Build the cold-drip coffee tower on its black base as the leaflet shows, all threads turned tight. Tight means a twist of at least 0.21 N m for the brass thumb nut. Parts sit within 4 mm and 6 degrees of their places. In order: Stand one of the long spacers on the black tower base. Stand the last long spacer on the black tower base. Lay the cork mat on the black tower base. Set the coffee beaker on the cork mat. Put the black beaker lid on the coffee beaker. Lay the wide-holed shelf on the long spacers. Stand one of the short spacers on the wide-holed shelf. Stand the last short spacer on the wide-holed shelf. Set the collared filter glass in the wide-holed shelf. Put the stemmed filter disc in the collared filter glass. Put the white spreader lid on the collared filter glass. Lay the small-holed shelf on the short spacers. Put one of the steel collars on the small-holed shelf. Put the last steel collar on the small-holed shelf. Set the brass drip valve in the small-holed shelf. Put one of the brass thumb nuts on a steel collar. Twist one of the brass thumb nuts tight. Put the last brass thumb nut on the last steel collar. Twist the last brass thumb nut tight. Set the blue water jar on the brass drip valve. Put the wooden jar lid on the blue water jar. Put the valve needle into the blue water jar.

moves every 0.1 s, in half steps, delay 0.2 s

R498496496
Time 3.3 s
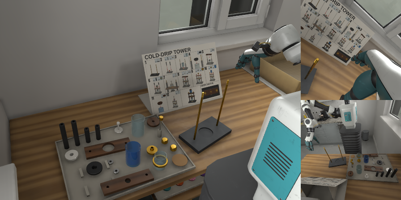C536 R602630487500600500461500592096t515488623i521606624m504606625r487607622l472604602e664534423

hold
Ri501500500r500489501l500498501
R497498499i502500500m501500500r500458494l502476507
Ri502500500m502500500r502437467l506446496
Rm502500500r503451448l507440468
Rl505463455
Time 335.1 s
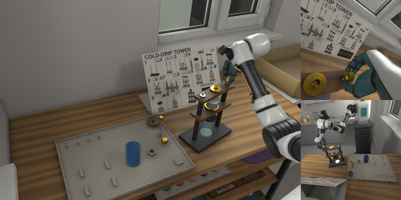C536 R582633479499600500505500600020t514529624i524564625m506565625r490542556l478541551e598625387

R498494496499614498500
R500494496499600498500
R500494496499588498500
R500494496499576498500t503511497
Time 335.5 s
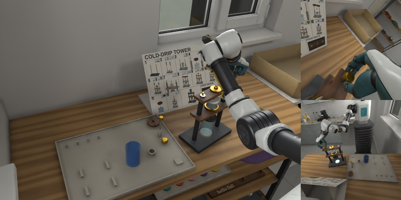C536 R582633479499600500576501565020t515529624i524564625m506564625r490543556l478541551e579619389

R500494496499540498500t501506499i499498500m500498499
R500494496500494500500t500501500i500501500m500501500
R500494496500450500500t500498500i500502500m500502500
R500496496500424500500t500496500i500504500m500504500
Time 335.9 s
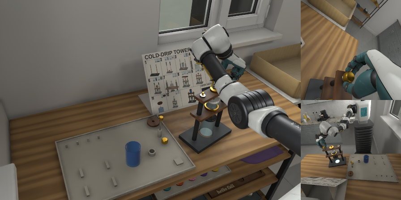C536 R582633479500600500595500530021t515528624i524564625m506564625r490543556l478541551e570604393

R500496496500410500500t499495500i500505500m500506500r500499502l500499501
R500498496500396500500t500496500r500497503l501497503
R500498496500382500500t500498500r500498506l500498505
R498498496501374502500i499501500r500499504
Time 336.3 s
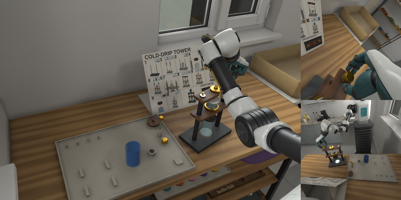C536 R582633479500600500568500573031t515523624i524569625m506570625r490542557l478541552e577618390

R498496496501370502500l500500502
R498494496501372502500r500500502l501500502
R498494496501376502500
R499494498499386503500t500505500i500496500m500495500r500500504l501500503
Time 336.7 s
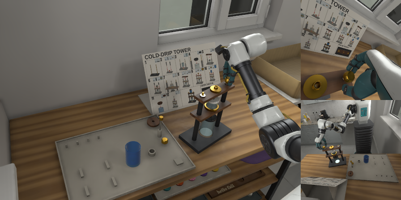C536 R582633479501600500490500600034t515522624i524571625m506572625r490540562l478539556e596625387

R499494498499396503500
R499494498499404503500t500505500i500496500m500495500l500500502
R498496496499416503500t500504500i500496500m500495500
R500496496501430502500t500504500i500496500
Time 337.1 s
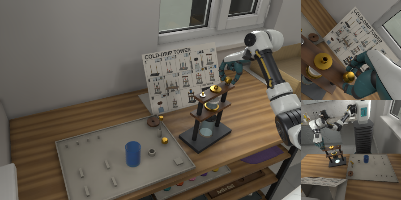C536 R582633479501600500425501566026t515526624i523567625m506567625r490540566l479539559e606617391

R499494494501452502500t500502499i500499499m500499499
R499494494501476502500t501507498i500498499m500499499r500500498l500501498
Rt501511497i499496499m500497498r500500497l501500497
Rm500496498r500500497l501500497
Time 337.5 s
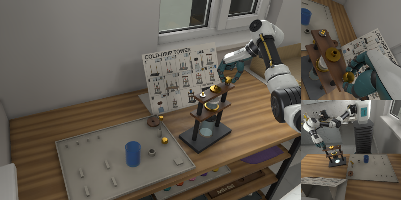C536 R582633479500600500404500530023t515527624i524565625m506565625r490540566l479539560e600602397

Ri499495499m500495498r500500497l501501497
R497496495502508499500t500510498r500500497l501500497
R499496494502528499500r500500497l500500498
R500496496500550500500r500500497l500500498
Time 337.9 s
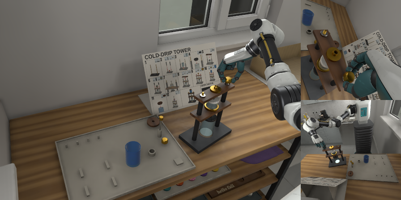C536 R582633479499600500404500529021t516529624i523565625m506565625r490540562l479540556e600600397

R500496496500572500500
R500496496500588500500t501510497r500501497l500501498
R497496495500600500500
R498496496500610500500
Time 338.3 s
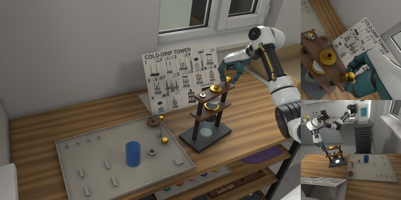C536 R582633479500600500421500561021t515529624i523565625m506565625r490540559l479540553e605612393

R498496496500618500500r499501499l500501499
R498496496500624500500
R498496496500628500500
R501496497499630498500r500502499
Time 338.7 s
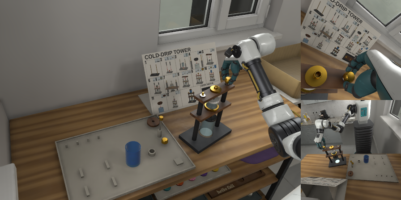C536 R582633479500600500484500599021t515529624i524565625m506565625r490541557l478541551e602624387

R501494497499626498500
R500494496499614498500
R500494496499602498500
R500494496499588498500
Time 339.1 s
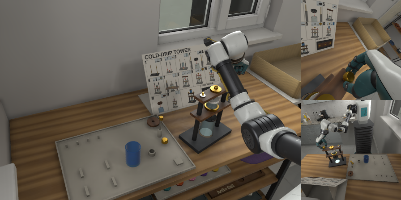C536 R582633479499600500563501577021t515529624i524565625m506565625r490543556l478541551e583622388

R500494496499574498500
Rt501505499i500498500m500498500
R502494495500494500500t500501500i500501500m500501500
R502496495500450500500t500498500i500502500m500502500
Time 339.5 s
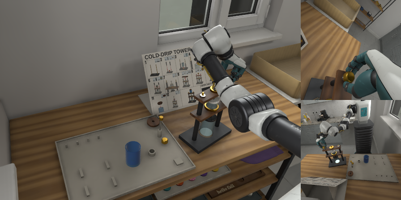C536 R582633479500600500595501532021t515529624i523565625m506565625r490543556l478541551e571607393

R502496495500422500500t500496500i500504500m500504500
R500496496500410500500t499496500i500504500m500505500
R500496496500398500500m500503500
R498498496501384502500t500498500i500502500r500498503l500500502
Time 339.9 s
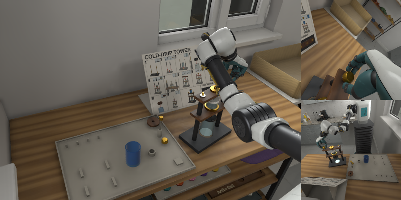C536 R582633479500600499583501555026t515526624i524567625m506567625r490543556l478541551e575614391

R498496496501374502500m500501500r500497504l500499503
R499496498501370502500i500501500r500498506l501498506
R498494496501372502500r500499503
R498494496501376502500r500500502l500500503
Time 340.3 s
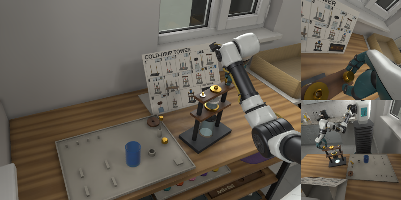C536 R582633479500600499512501599032t515523624i524571625m506571625r490541559l478541554e591625387

R498494496502384504500t500505500i500495500m500495500r500500504l500500503
R498494496500394504500
R499494498499404503500i500495500m500495500
R499496498499416503500t500504500i500499500m500498500
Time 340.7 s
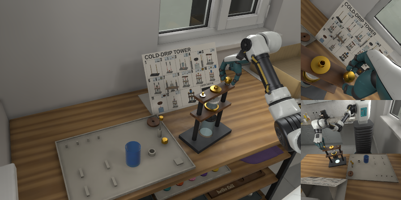C536 R582633479501600500437501577028t515525624i524568625m506568625r490540564l478540559e606620389

R498496496501428502500t500501500i500499500
R497494493501452502500t501506498i499497499m500498499r500500499l500500498
R497494493t501510497i499494498m500496498r500500497
Rl501500497
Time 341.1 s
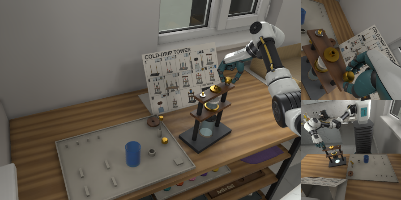C536 R582633479500600500406500534024t515528625i524567626m506566625r490540566l479539560e602605396

R499494494502500499500t501511498m500495499r500500497
Rr500500497l501501498
Rt501509498m500497499l500500498
Rr500500497l500500498
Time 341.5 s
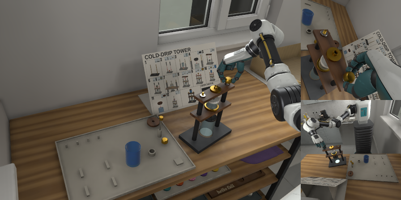C536 R582633479500600500404500529021t515529624i523565625m506565625r490540562l479540556e600601397

R500494496500506500500i500496500l500500498
R500496496500526500500r500501497l500501498
R500496496500550500500
R499496494500574500500i499496499l500501498
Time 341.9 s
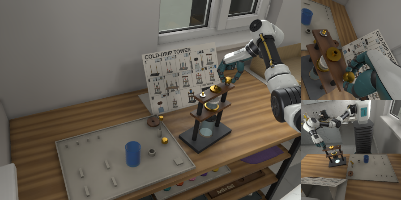C536 R582633479500600500405500531021t515529624i524565625m506565625r490540559l479540554e600602397

R497496495500588500500t501507498i499497499r500501499
R498496496500600500500l500501499
R498496496500608500500t501508498i499496499m500495499r499501499
R498496496500618500500t501510497i499495498m499495498r499501499
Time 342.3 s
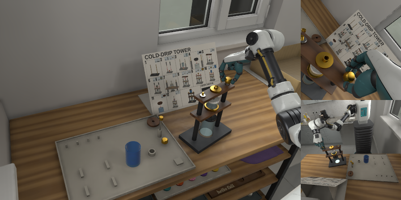C536 R582633479500600500432500573021t515529624i524565626m507566625r490541557l478541552e606616391

R498496496500624500500
R498496496500628500500r500501499
R501494497499630498500i499495499
R500494496499618498500
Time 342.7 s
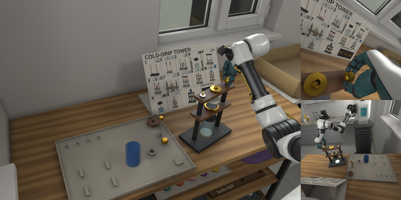C536 R582633479499600500505500600021t515529624i524565625m506565625r490542556l478542551e598625387

R500494496499584498500
R500494496499552498500
R502494495499534498500
R502494495499530498500
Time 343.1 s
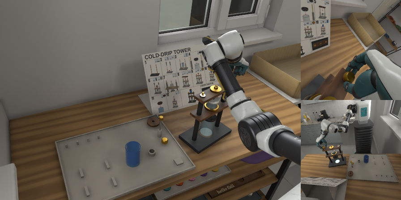C536 R582633479499600500567501574021t514529624i524565625m506565625r490543556l478542551e580621389

R500494496499530498500
R498494496499530498500
R498494496500532500500t504511498m501498500
R500494496500532500500
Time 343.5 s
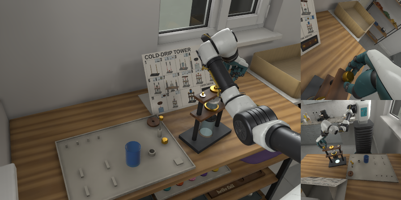C536 R582633479500600500581500558021t513529624i524565625m506564624r490543556l478542551e576616390

R500494496500540500500
R501496497500546500500t503508498i499496499
R500496496500490500500t501503499i500498499m500499499
Rt500499500i500501500m500501500
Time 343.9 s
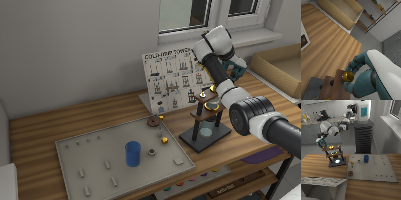C536 R582633479500600500593500537021t514529624i524565625m507565625r490543556l478542551e572609392

Rt500497500i500503500m500503500
Rt499496500i500505500m500505500
Rt500495500i500505500m500505500r500499502l500500502
Ri500503500r500498506l501498505
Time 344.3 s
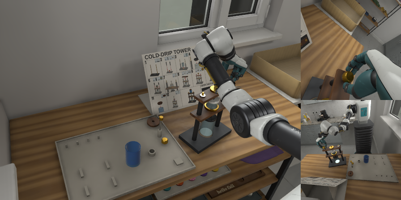C536 R582633478500600500589501545026t514526624i524567625m507567625r490543556l478542551e573611392

R498496496500496500500t501498500r500499504l500499503
R498496496502476499500r500499502l501498505
R501496497502452499500r500498503
R501498497500424500500r500498504
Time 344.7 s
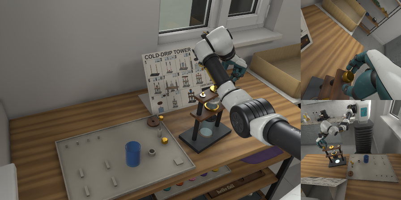C536 R582633479500600500588500547034t514522624i524571625m507571625r490541560l478540555e573611392

R500496500500404500500l500500502
R499496498500394500500r500500502
R499494498500392500500
R498494496501392502500r500501501
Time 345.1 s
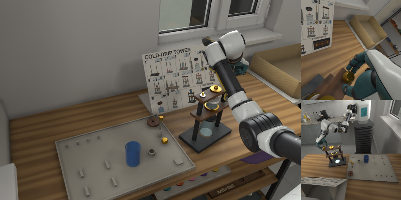C536 R582633479500600500553500585034t515522624i524571625m507571625r490539564l479539559e581621388

R498496496501392502500r500501501
R498496496501392502500
R499494498501392502500
R499494498499394503500
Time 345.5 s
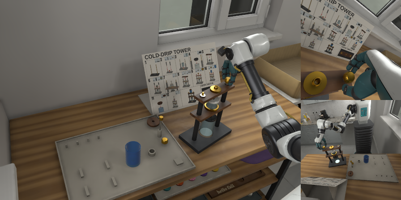C536 R582633479501600500491500600034t515522624i524571625m507571625r490540565l478539559e598625387

R499494498499398503500
R498494496499412503500
R498496496501432502500
R500496496501460502500
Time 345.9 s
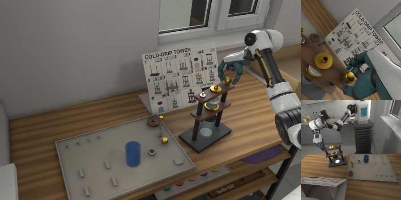C536 R582633479501600500423501564034t515522624i524571625m507571625r490540566l478539559e606616391

hold
hold
hold
hold
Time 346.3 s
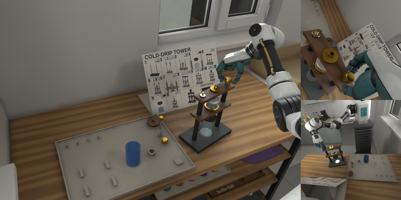C536 R582633479500600500410500543034t515522624i524571625m507571625r490540566l478539559e603608395

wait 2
R496496497
hold
R498496496
hold
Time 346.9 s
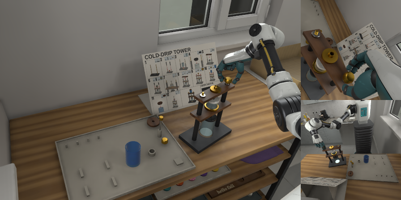C536 R582633479500600500410500544034t515522624i524571625m507571625r490540566l478539559e603608395

hold
R501496493t500512500i500489500m500489500
hold
R501500493t500512500i500489500m500489500
R500504496500502500500t501506498i499499499m499499498
R500504496499516498500t503517494i498495497m499494496r500500497l501500498
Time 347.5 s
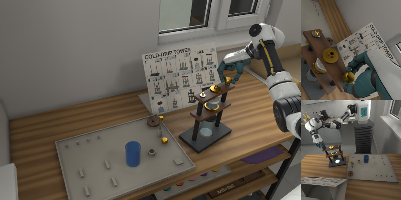C536 R582633479500600500410500544022t514527625i524564626m507565626r490540566l478539559e603608395

R500504496499530498500t504527489i497490495m499490494
R500502496500538500500i498489496m499489495r500500497l501500497
R498500496501542502500t504527490i498487496m499486495r500500497
R499500498500542500500m500486495r500500497l501500498
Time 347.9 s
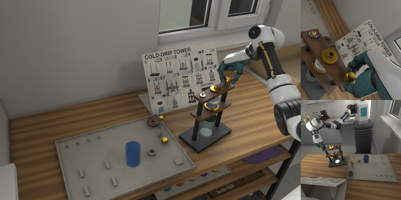C536 R582634479500600500413500549021t514529624i524564625m506565625r490540564l479539558e604611393

R499498498500540500500r500500497l500500498
R499500498500528500500r500500497l500500498
hold
Rt507527490r500501498l500501498
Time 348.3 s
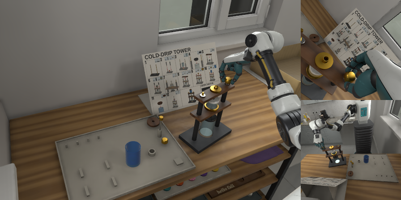C536 R582634479500600500431500573019t512530624i524563625m506564625r490540560l479539555e607618390

hold
hold
R499500498500516500500t508527490r499501499l500501498
R501500497500532500500
R501500497500540500500
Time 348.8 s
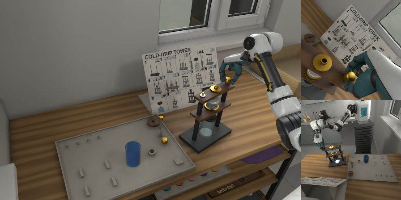C536 R582634479500600500436500576019t512530624i524563625m506564625r490541558l479540553e607619390

R499500498499542498500r500501499
R499500498499544498500
R501500497500540500500
R501500497500528500500
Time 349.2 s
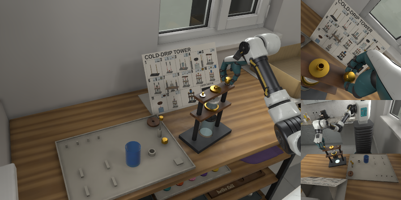C536 R582634479500600500455500589019t513530624i524563625m506564625r490542557l478541551e606622388

hold
hold
Rt509527490m499486494r500501499l500501500
hold
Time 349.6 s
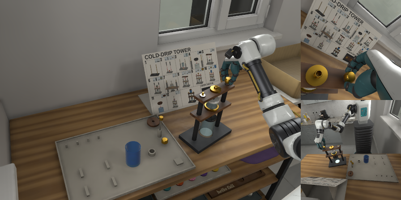C536 R582634479499600500472500596019t512530624i524563625m507564625r490542556l478541551e603624387

R501498497499508498500
R501498497499524498500
R501500497500536500500
R501498497502542499500
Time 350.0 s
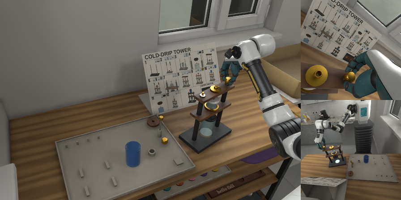C536 R582634479500600500474500596019t514530624i524563625m506564625r490543556l478542551e602624387

R500498496502542499500
R501498497499542498500
R501498497499534498500
R501498497500520500500
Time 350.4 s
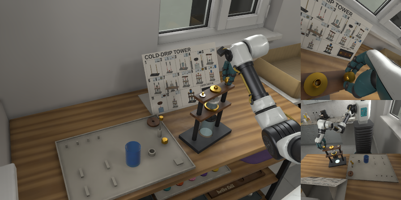C536 R582634479500600501495499600019t514530624i524563625m506564625r490543556l478542551e597626387

R501498497500508500500
hold
hold
R501498497500484500500
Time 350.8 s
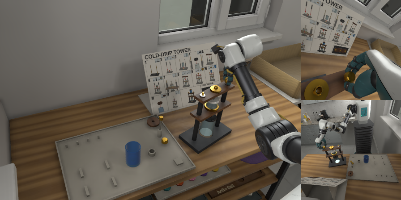C536 R582634479500600500513500599018t513530624i524562625m506564625r490543556l478542551e594626387

R501498497500468500500
R503498496500458500500
R500496496500460500500
R500496496500474500500
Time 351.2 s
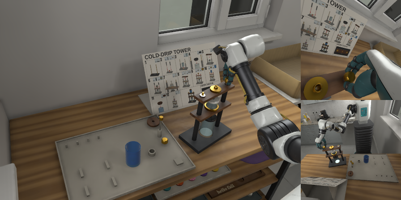C536 R582634479500600500503500600018t514529624i524563625m506564625r490543556l478542551e596626387

R498496496500488500500
Rt502527490i497486496m500488495
hold
hold
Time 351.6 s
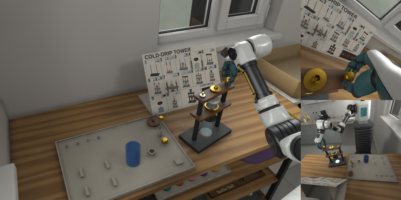C536 R582634479500600500484500599018t518530624i524564625m506563624r490543556l478542551e600625387

R498498496500478500500t501514496i499492498m500494498
R498496496500454500500t501500500i501500500m500499500
R498494496500434500500t500498500i500502500m500502500
R498492496500424500500t499496500i500504500m500504500
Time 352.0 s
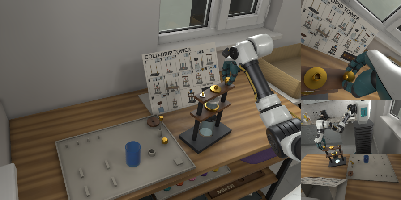C536 R582634479500600500476500597019t519529624i524565626m506563625r490543556l478542551e601625387

R497492495500418500500t497493500i499506500m500507500r500499502l500499501
R498492496501418502500t496494500i500504500m500507500r500498506l501497503
R499494498501426502500t497497500m501504500r500499504l501498506
R501494497501438502500r500497504l501498505
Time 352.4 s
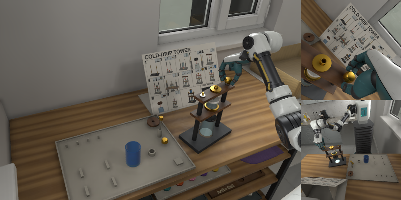C536 R582634479501600500432501573031t518524624i524571626m506569625r490542557l478541551e606619390

R500494496500460500500r500499505l500500502
Rl500500502
Rt499500500r500501503
hold
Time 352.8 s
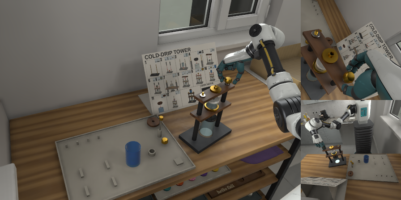C536 R582633479500600500410500544034t516522624i524571626m507572625r490540563l478539556e603608395

Rr500500501l500500502
Rt500512500i500487500m500489500l501500502
hold
Rt500512500i499492499m500488500
Rt501505498i499496498m499499499
